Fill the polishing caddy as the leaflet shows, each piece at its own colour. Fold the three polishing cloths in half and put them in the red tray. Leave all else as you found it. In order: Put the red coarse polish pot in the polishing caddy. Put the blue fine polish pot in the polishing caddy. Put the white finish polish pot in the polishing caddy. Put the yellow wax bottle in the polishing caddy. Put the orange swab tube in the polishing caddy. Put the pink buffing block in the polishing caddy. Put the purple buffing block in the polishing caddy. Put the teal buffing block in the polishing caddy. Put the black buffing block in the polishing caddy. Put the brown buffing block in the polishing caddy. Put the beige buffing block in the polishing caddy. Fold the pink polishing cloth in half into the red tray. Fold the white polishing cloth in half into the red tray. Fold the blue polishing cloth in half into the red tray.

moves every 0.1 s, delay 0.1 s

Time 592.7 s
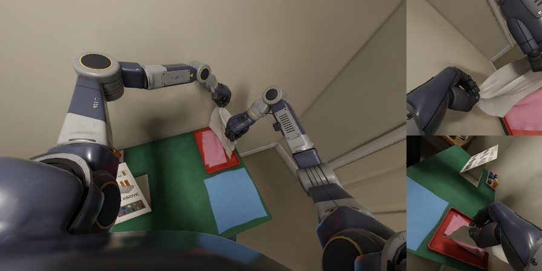C556 R537632336500600500403500476000t517546620i521560624m504559624r487557622l472559609e587605279 L523623380497600508406500466000t517455621i521441625m504445624r488447622l473446609e437551328 E512556

R513500503 L513500503
R508499501
L502499499
L499499499
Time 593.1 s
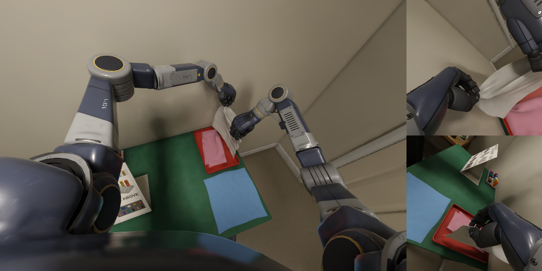C556 R542632338500600500403500476000t517546620i521560624m504559624r487557622l472559609e588604279 L527623381497600508406500466000t517455621i521441625m504445624r488447622l473446609e440552329 E512556

hold
hold
hold
hold
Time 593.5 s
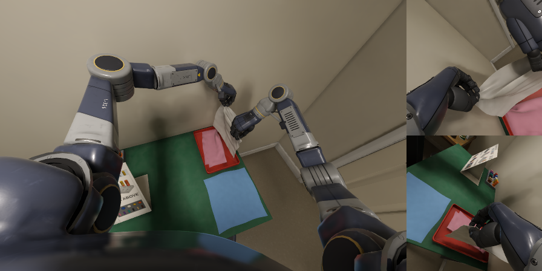C556 R542632338500600500403500476000t517546620i521560624m504559624r487557622l472559609e588604279 L527623381497600508406500466000t517455621i521441625m504445624r488447622l473446609e440552329 E512556

hold
hold
R499499499
hold
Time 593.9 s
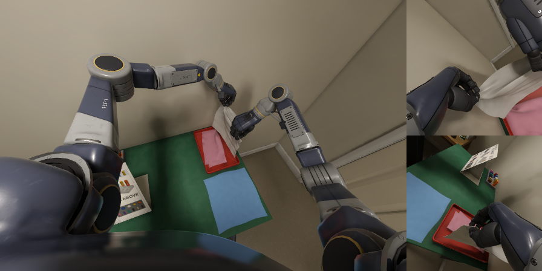C556 R542632338500600500403500476000t517546620i521560624m504559624r487557622l472559609e588604279 L527623381497600508406500466000t517455621i521441625m504445624r488447622l473446609e440552329 E512556

R499500499
hold
hold
hold
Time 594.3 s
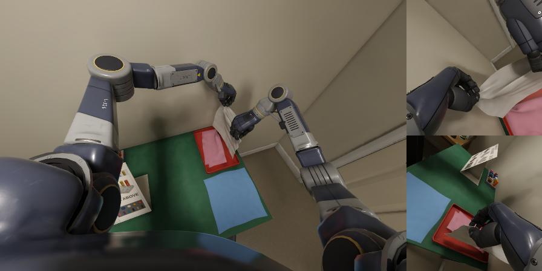C556 R542632338500600500403500476000t517546620i521560624m504559624r487557622l472559609e588604279 L527623381497600508406500466000t517455621i521441625m504445624r488447622l473446609e440552329 E512556

hold
hold
hold
hold
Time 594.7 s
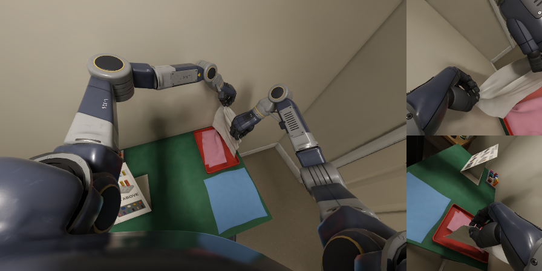C556 R542633338500600500403500476000t517546620i521560624m504559624r487557622l472559609e588604279 L527623381497600508406500466000t517455621i521441625m504445624r488447622l473446609e440552329 E512556

hold
hold
hold
hold
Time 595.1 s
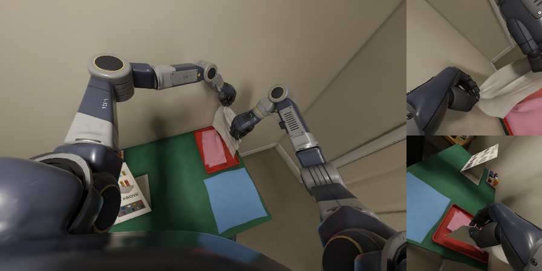C556 R542633338500600500403500476000t517546620i521560624m504559624r487557622l472559609e588604279 L527623381497600508406500466000t517455621i521441625m504445624r488447622l473446609e440552329 E512556

hold
hold
hold
hold
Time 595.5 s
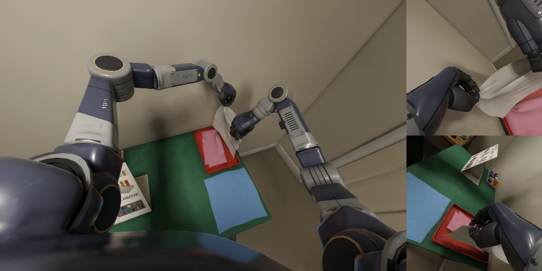C556 R542633338500600500403500476000t517546620i521560624m504559624r487557622l472559609e588604279 L527623381497600508406500466000t517455621i521441625m504445624r488447622l473446609e440552329 E512556

hold
R498501497 L499503497
R496503496 L498506496
R495505495499501500500 L496508496
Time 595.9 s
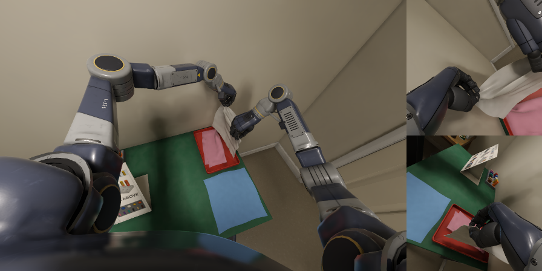C556 R541633337500600500403500476000t517546620i521560624m504559624r487557622l472559609e588605278 L527624381497600508406500466000t517455621i521441625m504445624r488447622l473446609e440553329 E512556

R494505494 L496508495
R493505494 L495509495
R492506495 L494509495
R491506495 L493510495
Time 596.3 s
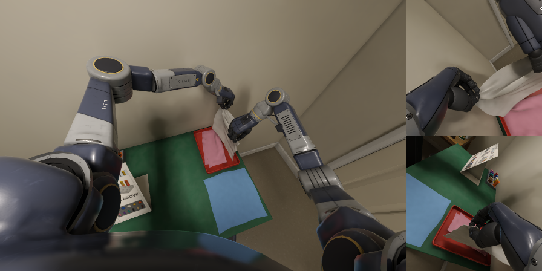C556 R539635336500600499403500476000t517546620i521560624m504559624r487557622l472559609e587606277 L526627380497600508406500466000t517455621i521441625m504445624r488447622l473446609e439554329 E512556

R490506495 L491509495
R488506495 L489509495
R487505495 L488508494
R487505495 L486507494
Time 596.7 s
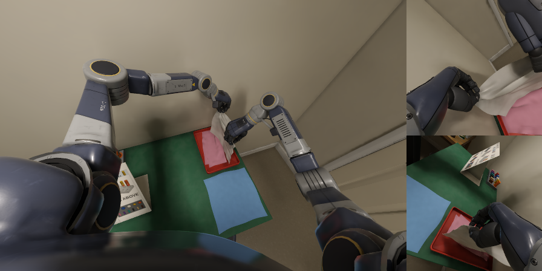C556 R534638334500600499403500476000t517546620i521560624m504559624r487557622l472559609e585609276 L521632378497600508406500466000t517455621i521441625m504445624r488447622l473446609e434555328 E512556

R487506495e498501500 L485507494
R488506495 L485507495
R489505495 L487506495
R490504495 L489505495
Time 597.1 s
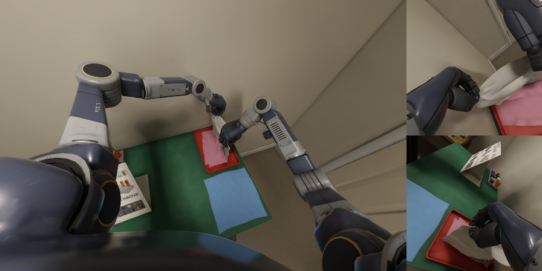C556 R529641332500600499403500476000t517546620i521560624m504559624r487557622l472559609e584610276 L515636376497600509406500466000t517455621i521441625m504445624r488447622l473446609e429556327 E512556

R491503495 L489504495
R491503496 L490503495e492507497
R492503496 L491503495
R493503497 L492503496
